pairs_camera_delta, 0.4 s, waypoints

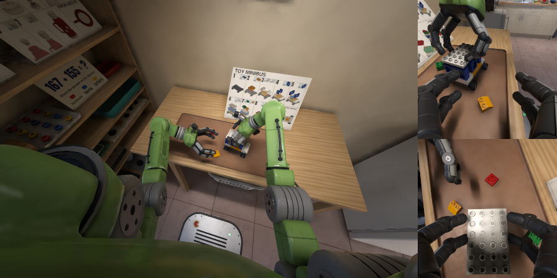R 127 -21 728, -43 31 85, 46 -73 50, 56, tips 18 -36 136, 18 36 136, -18 37 136, -18 -37 136. L 19 26 687, 91 32 27, -12 82 -56, 87, tips 18 52 147, 18 -52 147, -18 -52 147, -18 52 147. Base. Head 15 56. Camera 697, 0 -56 -83

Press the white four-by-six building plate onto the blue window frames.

R: position x=+0 y=+2 z=+3 rotation rx=-0.1 ry=-0.3 rz=-0.4 thumb thumb_x=+0 thumb_y=+0 thumb_z=+0 index index_x=+0 index_y=+0 index_z=+0 middle middle_x=+0 middle_y=-26 middle_z=-9 ring ring_x=+0 ring_y=+26 ring_z=-9 | L: position x=+0 y=+0 z=+0 grip=+1 thumb thumb_x=+0 thumb_y=+0 thumb_z=+0 index index_x=+0 index_y=+0 index_z=+0 middle middle_x=+0 middle_y=+0 middle_z=+0 ring ring_x=+0 ring_y=+0 ring_z=+0 | base forward=+0 left=+0 turn_left=+0.0
